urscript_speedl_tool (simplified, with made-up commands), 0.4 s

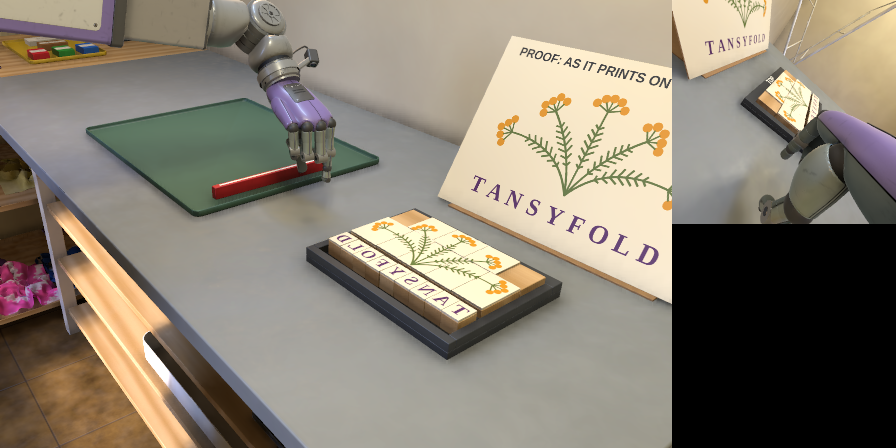R -25 374 902, 5 100 -7, 61 -9 -79, 28, tips 15 13 122, 15 75 123, 6 36 87, -9 31 78, -18 32 71. Base. Camera 443, 1 46 89, 100 -2 0

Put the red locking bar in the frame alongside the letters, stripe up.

speedl(in_tool([0.004, -0.215, -0.006, 0.14, 0.02, 0.00]), a=5)
rq_move(217)
set_thumb([0.000, 0.019, 0.000])
set_index([0.000, -0.011, 0.000])
set_middle([0.000, 0.000, 0.000])
set_ring([0.000, 0.000, 0.000])
set_little([0.000, 0.000, 0.000])
set_base([0.000, 0.000, 0.000])
